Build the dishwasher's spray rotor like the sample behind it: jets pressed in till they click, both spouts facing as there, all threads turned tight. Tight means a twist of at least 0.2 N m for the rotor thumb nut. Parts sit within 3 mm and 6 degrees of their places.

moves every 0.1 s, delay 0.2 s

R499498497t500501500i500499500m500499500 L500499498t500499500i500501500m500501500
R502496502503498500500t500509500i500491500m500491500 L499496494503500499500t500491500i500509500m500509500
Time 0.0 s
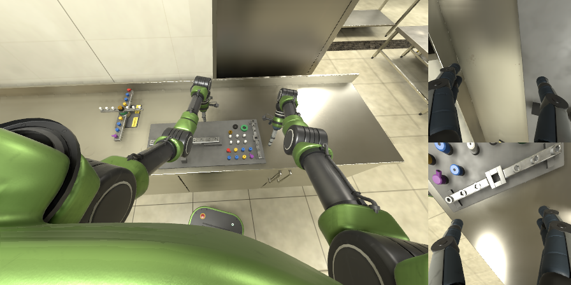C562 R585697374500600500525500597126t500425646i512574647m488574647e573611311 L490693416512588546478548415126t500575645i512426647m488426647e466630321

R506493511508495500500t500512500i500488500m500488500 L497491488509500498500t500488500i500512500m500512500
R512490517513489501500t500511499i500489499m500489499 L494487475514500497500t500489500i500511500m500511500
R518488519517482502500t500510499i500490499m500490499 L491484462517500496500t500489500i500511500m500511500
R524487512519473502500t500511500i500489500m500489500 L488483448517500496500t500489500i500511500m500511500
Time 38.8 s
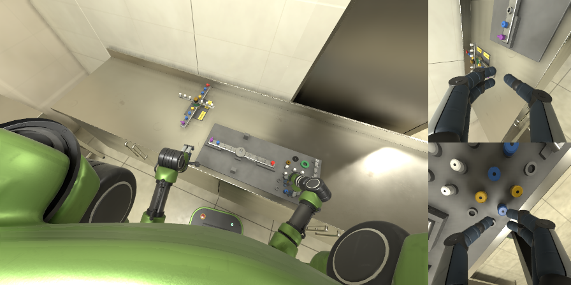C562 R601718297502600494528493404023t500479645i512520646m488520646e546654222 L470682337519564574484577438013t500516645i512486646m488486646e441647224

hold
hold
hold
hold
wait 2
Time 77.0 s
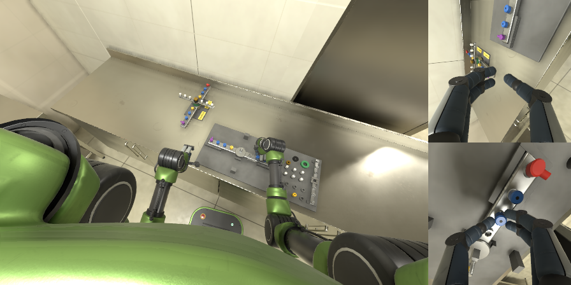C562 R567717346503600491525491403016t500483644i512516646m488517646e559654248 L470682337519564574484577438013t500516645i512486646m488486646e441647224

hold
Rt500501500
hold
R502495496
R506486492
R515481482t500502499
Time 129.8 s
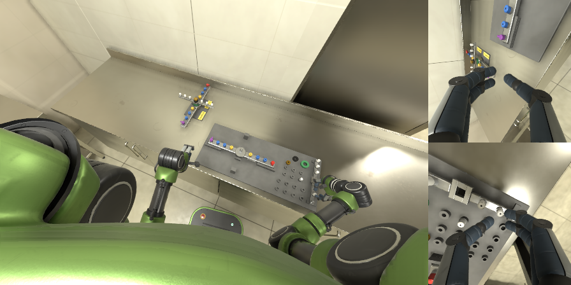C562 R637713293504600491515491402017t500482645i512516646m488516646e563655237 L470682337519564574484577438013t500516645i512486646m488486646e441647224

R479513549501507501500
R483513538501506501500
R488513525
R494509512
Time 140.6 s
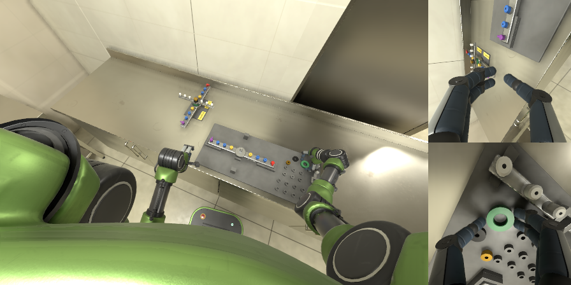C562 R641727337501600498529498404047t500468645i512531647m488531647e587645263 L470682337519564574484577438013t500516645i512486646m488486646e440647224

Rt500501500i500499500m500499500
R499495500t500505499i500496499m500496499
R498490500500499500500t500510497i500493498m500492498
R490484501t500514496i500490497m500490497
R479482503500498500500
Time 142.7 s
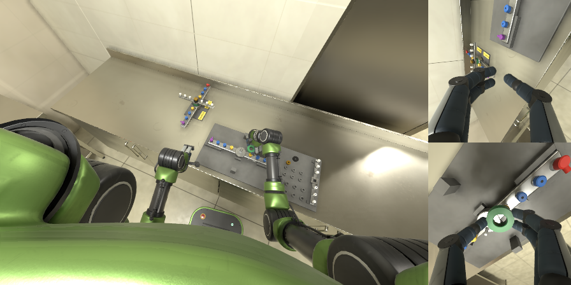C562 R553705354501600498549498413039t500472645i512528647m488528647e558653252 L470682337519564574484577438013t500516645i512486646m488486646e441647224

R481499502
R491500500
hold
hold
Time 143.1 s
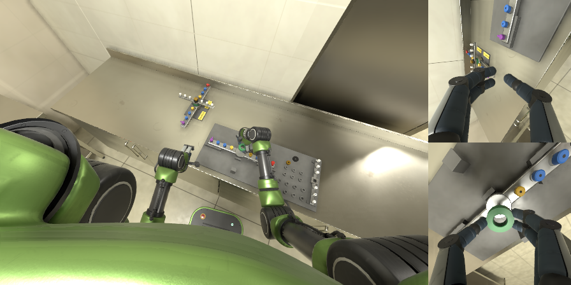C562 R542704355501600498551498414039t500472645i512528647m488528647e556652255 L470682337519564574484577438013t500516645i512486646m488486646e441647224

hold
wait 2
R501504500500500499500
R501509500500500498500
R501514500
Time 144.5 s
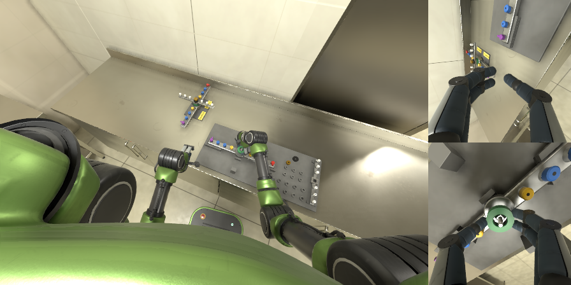C562 R542714356502600498551497414039t500472645i512528647m488528647e556652255 L470682337519564574484577438013t500516645i512486646m488486646e441647224

R501510499
R500507499
R500504499t500509498i500492498m500492498
R500501499t500503499i500497499m500497499
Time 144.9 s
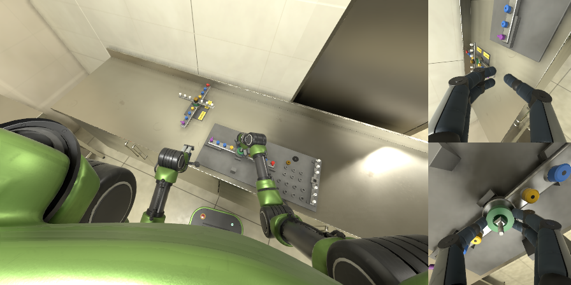C562 R542718356502600498551497414039t500472645i512528647m488528647e556652256 L470682337519564574484577438013t500516645i512486646m488486646e441647224

R500499499t500499500i500501500m500501500
R500498499t500498500i500502500m500502500
Rt500497500i500503500m500503500
Rt500496500i500504500m500504500
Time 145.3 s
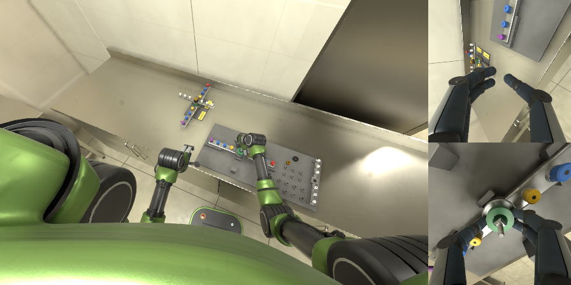C562 R542719356502600498551497414042t500470645i512529647m488529647e556652256 L470682337519564574484577438013t500516645i512486646m488486646e441647224

Rt500494500i500506500m500506500
hold
hold
Rt500499501
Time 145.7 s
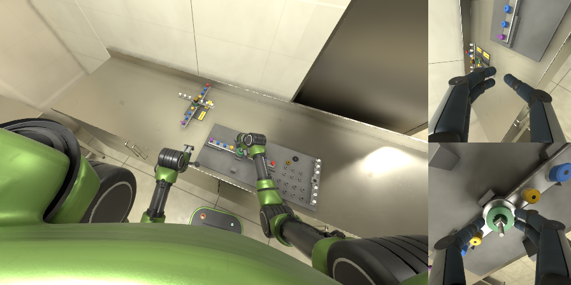C562 R542718356502600498551497414052t500465645i512534647m488534647e556652256 L470682337519564574484577438013t500516645i512486646m488486646e441647224

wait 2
R502488499500499499500
R505477497
R516465492500497500500
R529463486500495500500t500503500i500497500m500497500
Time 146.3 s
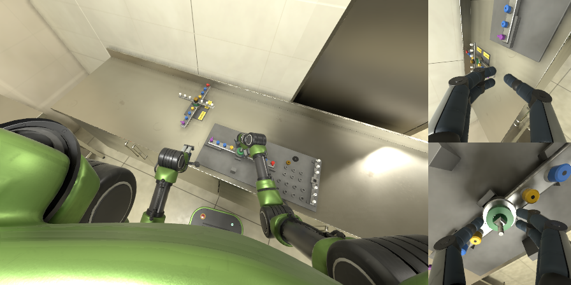C562 R543717356503600498552497414056t500463646i512536647m488536647e556652256 L470682337519564574484577438013t500516645i512486646m488486646e441647224

R548474478500492500500t500504499
R563488472500489500500t500502500m500498500
R573501468500487501500t500505499i500497499m500496499
R578507467500487501500t500500501i500499500m500499500
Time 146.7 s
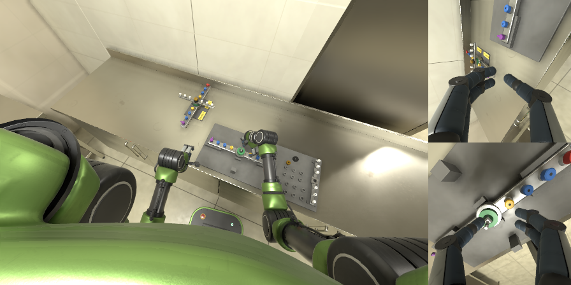C562 R553706351503600499557497418051t500466645i512534647m488534647e558653252 L470682337519564574484577438013t500516645i512486646m488486646e441647224

R579509466500486501500t500499500
R579509466500486500500m500501500
R579509466500486500500m500501500
R579510466500487500500
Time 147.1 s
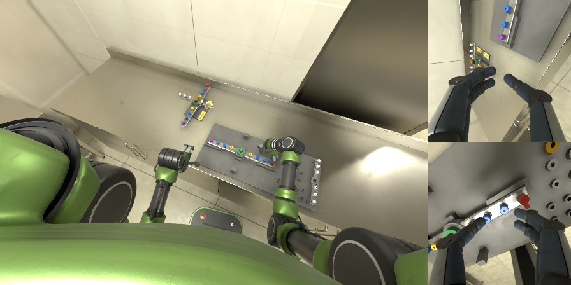C562 R579708340502600500569499428049t500466646i512533646m488532647e561654247 L470682337519564574484577438013t500516645i512486646m488486646e441647224

R579510466500487500500
R579510465499486500500
R579509465499486499500
R578509466499486499500
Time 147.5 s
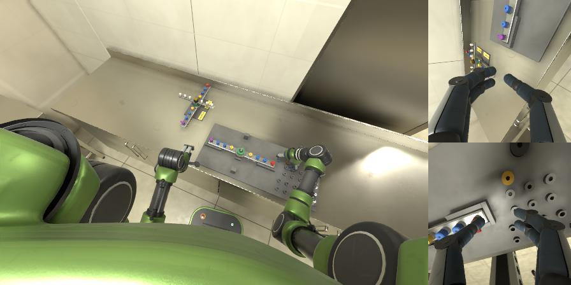C562 R605712329501600501579500439050t500466645i512533647m488533646e567653248 L470682337519564574484577438013t500516645i512486646m488486646e441647224

R573508468499487500500
R566507471499489500500
R556506475499490500500
R546505479500492499500
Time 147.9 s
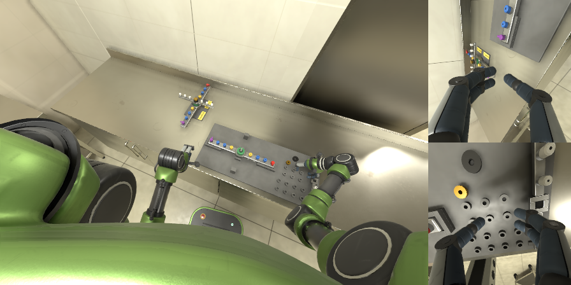C562 R630715319500600501588500452050t500466645i512533647m488533646e579650253 L470682337519564574484577438013t500516645i512486646m488486646e441647224

R533507485500494499500
R521508490
R511507494499498500500
hold
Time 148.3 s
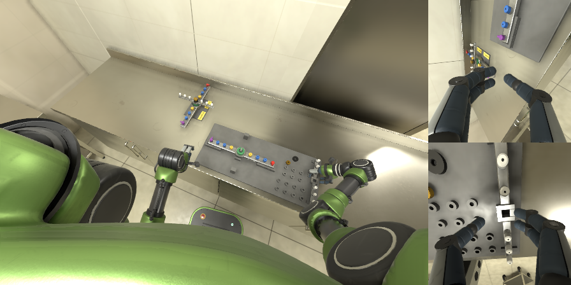C562 R645718312500600501592500460050t500466645i512533647m488533646e590646257 L469682337519564574484577438013t500516645i512486646m488486646e440647224

hold
hold
hold
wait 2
R498505499
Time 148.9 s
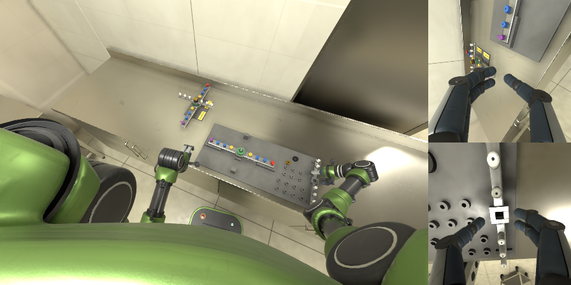C562 R647719311500600500592500462050t500466645i512533647m488533646e593644258 L470682337519564574484577438013t500516645i512486646m488486646e440647224

R498512499500501499500
R498517498
R498517499t500504500i500496500m500496500
R499513499t500505500i500495500m500495500
R499509499t500505500i500495500
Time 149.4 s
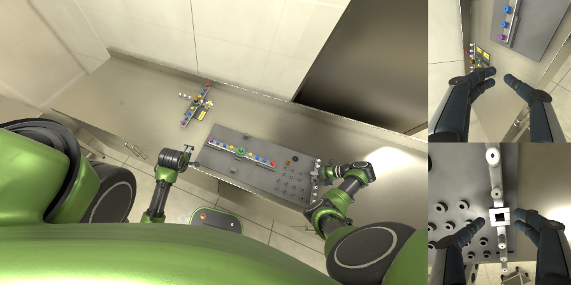C562 R647722311500600500592500461050t500466645i512533647m488533646e593644258 L470682337519564574484577438013t500516645i512486646m488486646e440647224

Rt500505500i500495500m500495500
Rt500505500i500495500m500495500
Rt500505500i500495500m500495500
Rt500505500i500501500m500501500
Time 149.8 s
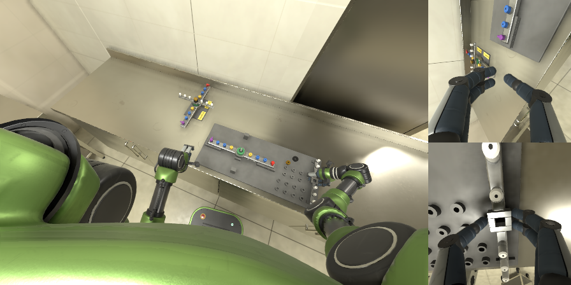C562 R647727311501600500592499461039t500471645i512527647m488528646e594644258 L470682337519564574484577438013t500516645i512486646m488486646e440647224

Rt500509497i500493498m500494498
Rt500518494i500486496m500486496
Rt500524489i500478493m500479493
Rt500523490i500479493
R499494499t500523490i500478493m500479493
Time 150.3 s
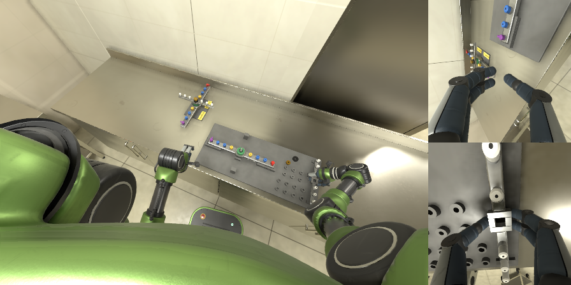C562 R647727311501600500592499461033t500476645i512526647m488526646e594644258 L470682337519564574484577438013t500516645i512486646m488486646e440647224

R498489500t500523491
R490484503
R480482508
R464481514
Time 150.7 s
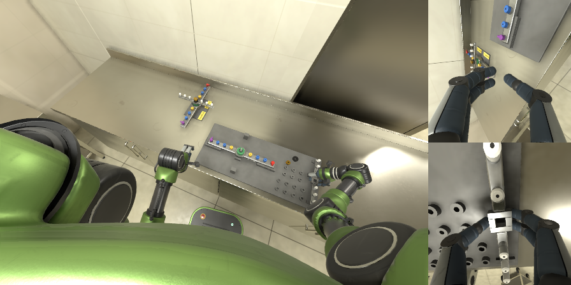C562 R647726311501600500592499461032t500477644i512525646m488526646e593644258 L469682337519564574484577438013t500516645i512486646m488486646e440647224

R451482520
R436482525
R427482529
R421481532
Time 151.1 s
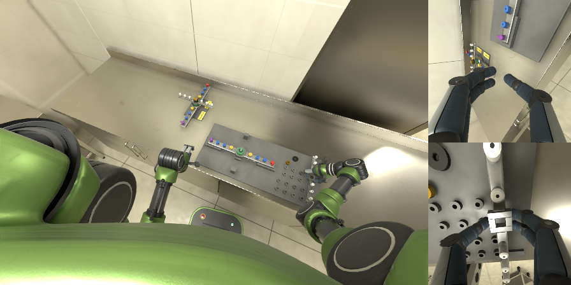C562 R640721314501600500592499461032t500477644i512525646m488526646e586647256 L469682337519564574484577438013t500516645i512486646m488486646e440647224

R419480533
R418482533501500501500
R417483533
R417486534
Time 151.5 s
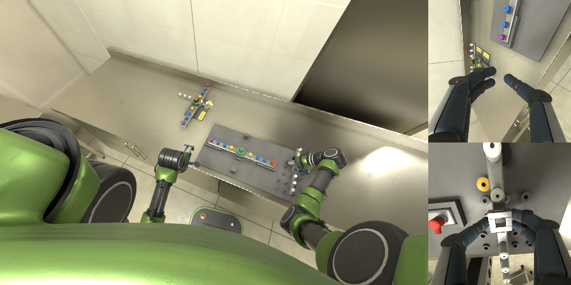C562 R616715324502600499592498461032t500477644i512525646m488526646e573652253 L470682337519564574484577438013t500516645i512486646m488486646e440647224

R417487534
R417488534
R417488534
R421488533
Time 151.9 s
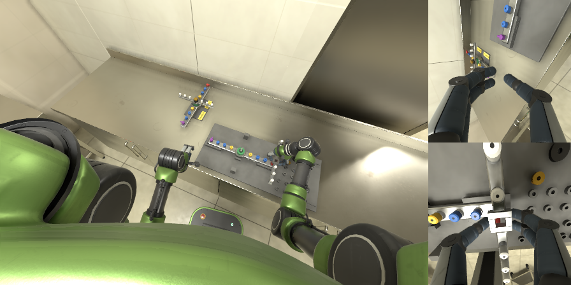C562 R586710337501600500592499461032t500477644i512525646m488526646e565653252 L470682337519564574484577438013t500516645i512486646m488486646e441647224

R427489531
R437492526
R447494522
R459497517
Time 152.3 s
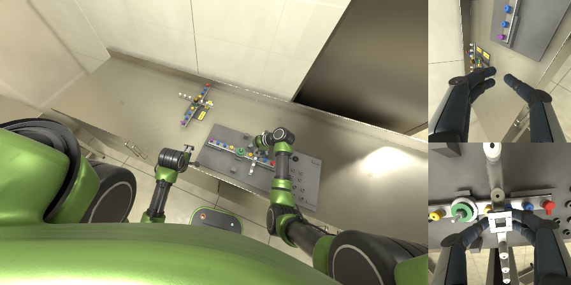C562 R560706348501600500592499461032t500477644i512525646m488526646e561652256 L470682337519564574484577438013t500516645i512486646m488486646e441647224

R470499513
R483500507
hold
R498499500
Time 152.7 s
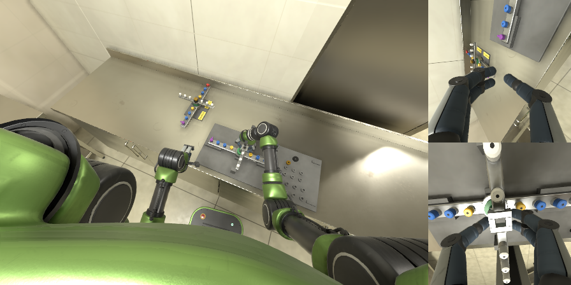C562 R544705354501600500592499461032t500477644i512525647m488526646e558651261 L470682336519564574484577438013t500516645i512486646m488486646e441647224

hold
hold
hold
hold
R500501500500500499500
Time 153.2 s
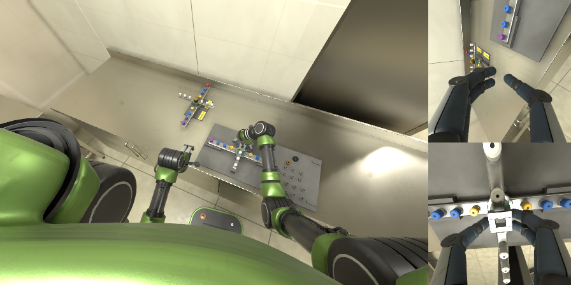C562 R542706355501600500592500461032t500477644i512525647m488526646e557651262 L470682337519564574484577438013t500516645i512486646m488486646e441647224

R500505500500500498500
R500509500
R499512499500500498500
R500513499
R500512499
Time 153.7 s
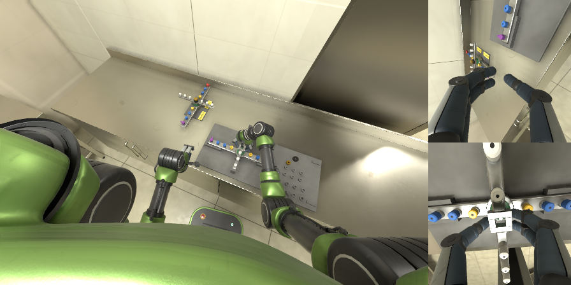C562 R542707356502600500592498461032t500477644i512525647m488526646e557650262 L470682337519564574484577438013t500516645i512486646m488486646e441647224

R500510499
R500508499
R500506499t500522492i500478492m500478493
R500505499
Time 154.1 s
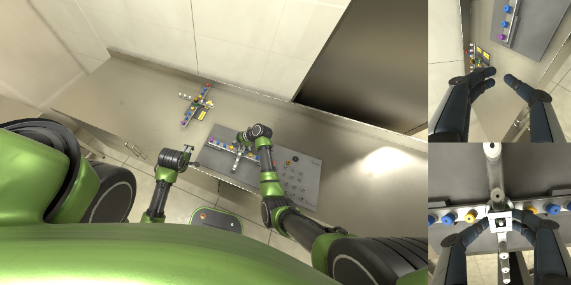C562 R542712356503600500592497461032t500477644i512525647m488526646e557650262 L470682337519564574484577438013t500516645i512486646m488486646e441647224

R500505499
R500504499
R500505499
R500506499
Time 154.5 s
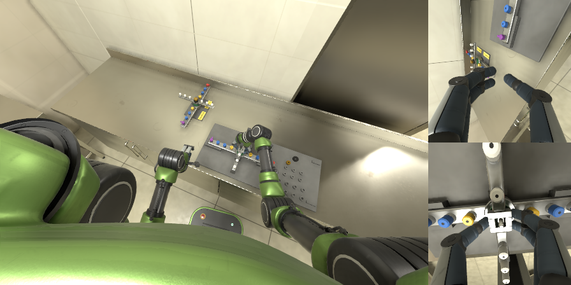C562 R542714356503600500592497461032t500476645i512525646m488525646e557650263 L470682337519564574484577438013t500516645i512486646m488486646e441647224

hold
R500502500t500517494i500483495m500484495
R499500499500500500500t500506499i500494499m500494499
R499499499t500499500i500501500m500501500
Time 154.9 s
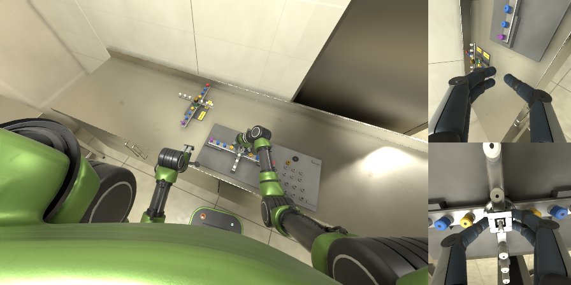C562 R542716356503600500592497461032t500476645i512525646m488525646e557650263 L470682337519564574484577438013t500516645i512486646m488486646e441647224

Rt500498500i500502500m500502500
R500499499t500497500i500503500m500503500
Rt500496500i500503500m500503500
Rt500493501i500505500m500505500
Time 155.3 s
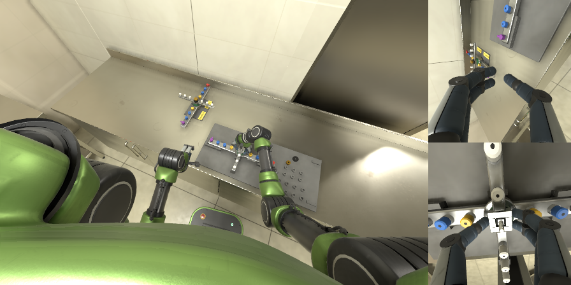C562 R542716356503600500592497461037t500474645i512528647m488528647e557650263 L470682337519564574484577438013t500516645i512486646m488486646e441647224

Rm500504500
hold
Rt500498500
hold
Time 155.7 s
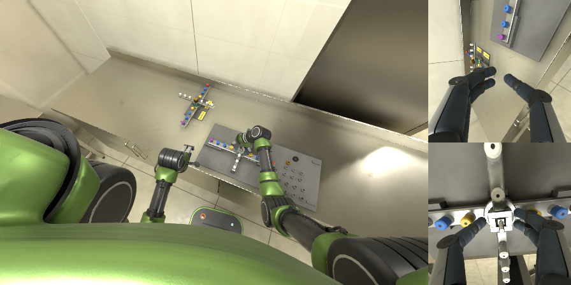C562 R542716356503600500592497461047t500468646i512532647m488532647e557650263 L470682337519564574484577438013t500516645i512486646m488486646e441647224

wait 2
R500494499
R500487499
R500475499
R500467499
R500465499
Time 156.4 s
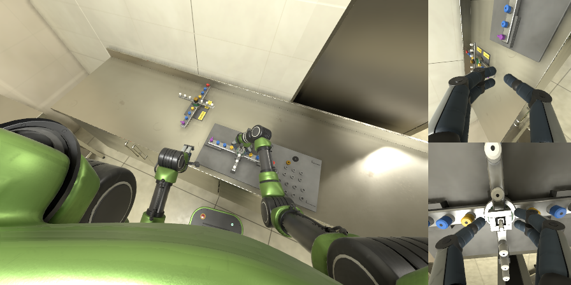C562 R542714356503600500592497461049t500466646i512533647m488533647e557650263 L470682337519564574484577438013t500516645i512486646m488486646e441647224

R500470499
R500481499
R500490499
hold
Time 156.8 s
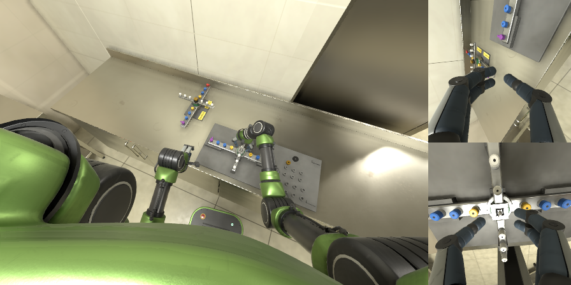C562 R542704356503600500592497461049t500466646i512533647m488533647e557650262 L470682337519564574484577438013t500516645i512486646m488486646e441647224

hold
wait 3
Rt500497501i500502501m500502501
Rt500488503i500512503m500512503
Rt500475503i500522502m500522502
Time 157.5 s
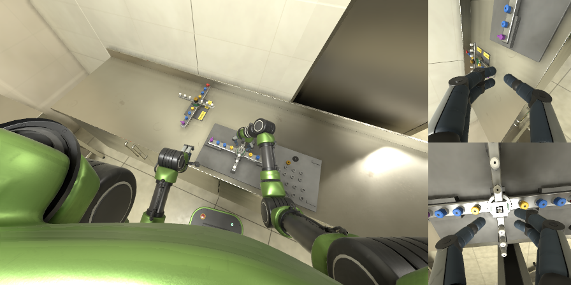C562 R542702356503600500592497461049t500466646i512533647m488533647e557650263 L470682337519564574484577438013t500516645i512486646m488486646e441647224

Rt500468500i500533500m500533500
Rt500471497i500530497m500530497
Rm500519497
hold
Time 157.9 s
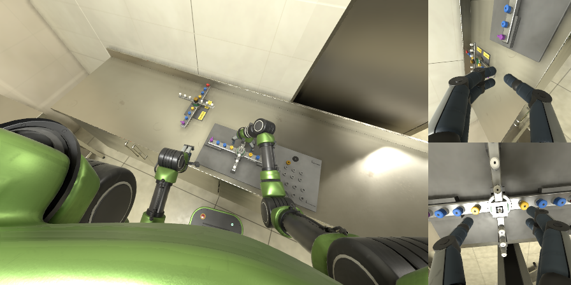C562 R542702356503600500592497461106t500438648i512561650m488561649e557650263 L470682337519564574484577438013t500516645i512486646m488486646e441647224

Rt500497499m500503499
hold
R504497499500502500500t500508500i500492500m500492500
R511494498500504500500t500512500i500488500m500488500
R524495496500507500500t500511500i500489500m500489500
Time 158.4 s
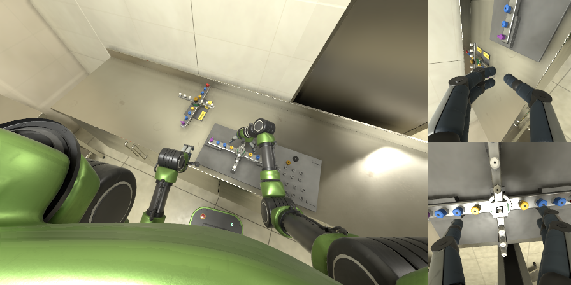C562 R542702356503600500592497461126t500425646i512573647m488573647e557650263 L470682337519564574484577438013t500516645i512486646m488486646e441647224

R539502495500511501500t500510499i500490499m500490499
R555510494500516501500t500511499i500490499m500489499
R568516492500520501500t500511500i500489500m500489500
R576519491501522500500t500512500i500488500m500488500
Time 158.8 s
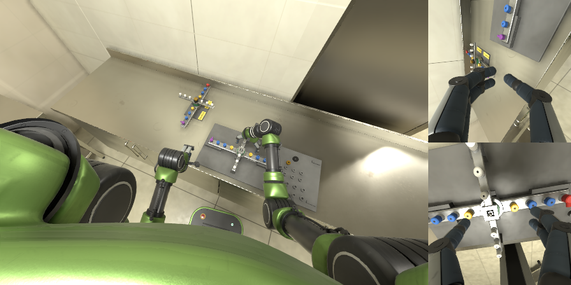C562 R551701355502600499588497453100t500440646i512558647m488558647e559651261 L470682337519564574484577438013t500516645i512486646m488486646e441647224

R580521490501523500500t500512496i500488496m500487495
R582521491501524500500t500512492i500488492m500488491
R583521491500525500500t500513485i500487485m500487485
R583521491500525500500t500510490i500492492m500493493
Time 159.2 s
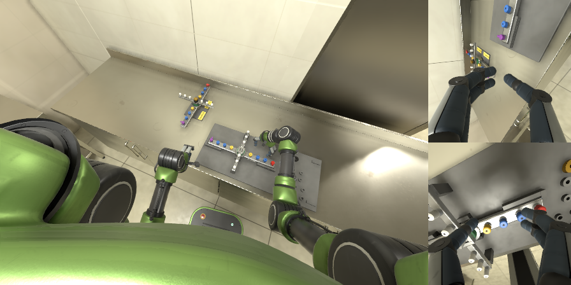C562 R575708352501600499573499432069t500456643i512543644m488542644e563652258 L470682337519564574484577438013t500516645i512486646m488486646e441647224

R583521491501524499500t500505498i500497499m500497499
R579520491501523499500t500501497i500499497m500499497
R573518492501521499500t500502499i500498499m500499499
R564516493501519499500t500510495i500493497m500493497
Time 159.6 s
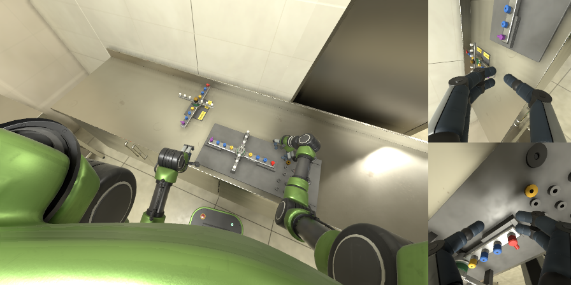C562 R599714350500600499554499416049t500467633i512533635m488533635e570651259 L470682337519564574484577438013t500516645i512486646m488486646e441647224

R554514494501516499500t500501498i500499498m500499498
R541512495500513499500t500503498i500497497m500496497
R528512496500509500500t500496500i500501498m500502499
R516510498i500501499
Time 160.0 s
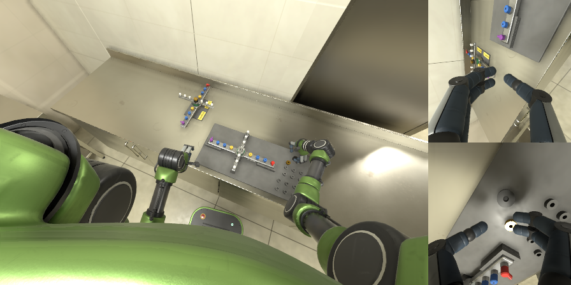C562 R624721347500600500532500405040t500472630i512529632m488528632e578648262 L470682337519564574484577438013t500516645i512486646m488486646e440647224

Rm500502500
hold
R500500499
R500499499500500499500
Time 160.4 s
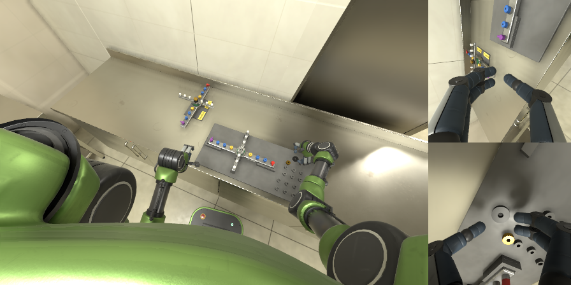C562 R629724347499600500526500404043t500469630i512529631m488530631e582646265 L470682337519564574484577438013t500516645i512486646m488486646e440647224

hold
R499499499
hold
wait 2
R500506499
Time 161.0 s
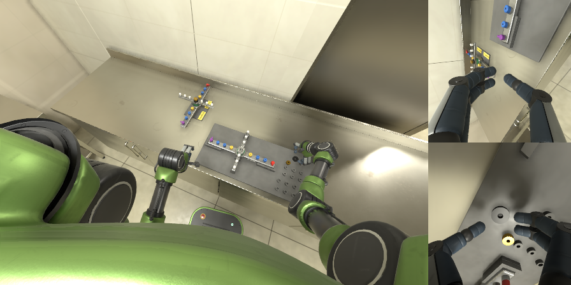C562 R630724347500600500526500403044t500469630i512530631m488530631e582646265 L470682337519564574484577438013t500516645i512486646m488486646e440647224

R500512498
R500517498
R500517498t500504500i500496500m500496500
R500514499t500505500i500495500m500495500
R500510500t500505500i500495500m500495500
